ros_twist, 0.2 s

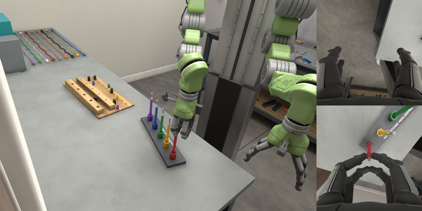R 489 74 148, 0 0 -100, -97 -24 0, 7, tips 18 -11 146, 18 12 146, -18 6 143, -18 -5 143. L 452 377 178, 0 0 -100, 0 -100 0, 126, tips 18 74 147, 18 -74 147, -18 -74 147, -18 74 147. Base. Camera 1054 394 670, -67 -51 -54, -65 76 8

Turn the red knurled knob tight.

right_twist: {linear: {x: 0.041, y: 0.000, z: 0.000}, angular: {x: -0.01, y: 0.01, z: -2.24}}
right_gripper: {position: 0.000}
right_thumb: {thumb_x: 0.000, thumb_y: 0.000, thumb_z: 0.000}
right_index: {index_x: 0.000, index_y: 0.000, index_z: 0.000}
right_middle: {middle_x: 0.000, middle_y: 0.000, middle_z: 0.000}
right_ring: {ring_x: 0.000, ring_y: 0.000, ring_z: 0.000}
left_twist: {linear: {x: 0.000, y: 0.000, z: 0.000}, angular: {x: 0.00, y: 0.00, z: 0.00}}
left_gripper: {position: 0.126}
left_thumb: {thumb_x: 0.000, thumb_y: 0.000, thumb_z: 0.000}
left_index: {index_x: 0.000, index_y: 0.000, index_z: 0.000}
left_middle: {middle_x: 0.000, middle_y: 0.000, middle_z: 0.000}
left_ring: {ring_x: 0.000, ring_y: 0.000, ring_z: 0.000}
cmd_vel: {linear: {x: 0.000, y: 0.000}, angular: {z: 0.00}}
